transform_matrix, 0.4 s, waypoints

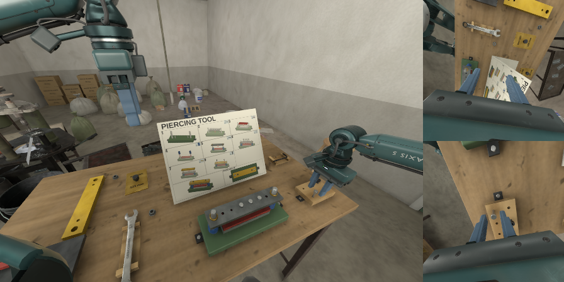R 529 -263 68, 0 0 -100, 82 57 0, 29. L 368 258 358, 1 0 -100, 82 57 0, 58. Base. Camera 117 21 473, 83 20 -53, 23 -97 0
right matrix: -0.569 0.823 0.000 0.529 0.823 0.569 0.003 -0.263 0.002 0.002 -1.000 0.068; gripper: 0.029
left matrix: -0.573 0.820 0.006 0.368 0.820 0.573 0.000 0.258 -0.003 0.005 -1.000 0.358; gripper: 0.058
base: 0.000 0.000 0.000

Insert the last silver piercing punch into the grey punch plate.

right matrix: -0.569 0.822 0.002 0.530 0.822 0.569 0.002 -0.265 0.001 0.003 -1.000 0.058
